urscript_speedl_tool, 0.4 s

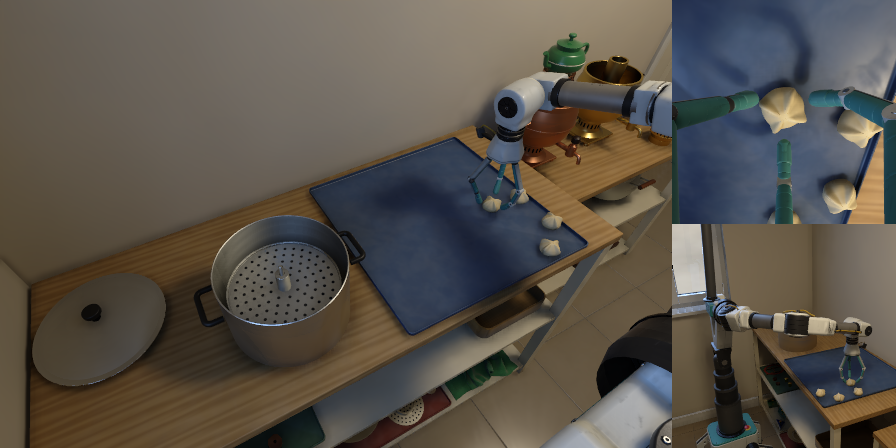R 393 762 802, 6 100 0, 100 -6 5, 55, tips 0 -34 199, 29 17 200, -29 17 200. Base. Camera 799, -3 72 69, 100 4 0

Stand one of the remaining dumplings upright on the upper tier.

speedl(in_tool([-0.001, 0.000, 0.025, 0.00, -0.02, 0.00]), a=5)
rq_move(175)
set_thumb([0.000, 0.000, 0.000])
set_index([0.000, 0.000, 0.000])
set_middle([0.000, 0.000, 0.000])
set_base([0.000, 0.000, 0.000])
